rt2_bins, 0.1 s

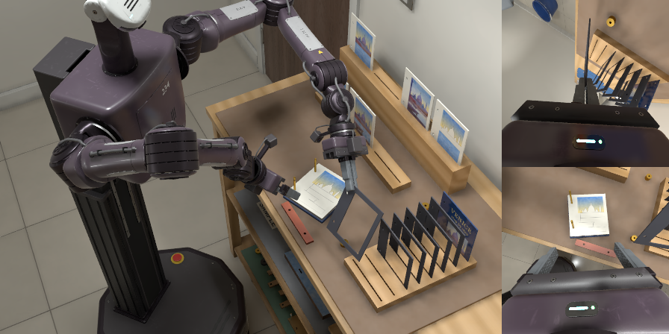R 383 102 153, 25 51 -83, 94 -31 9, 110. L 570 130 203, 45 -68 -58, 51 72 -46, 2. Base. Camera 874 -925 1498, -32 59 -74, 90 42 -6

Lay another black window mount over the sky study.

0 128 128 128 128 128 128 0 118 138 126 115 136 130 254 128 128 128
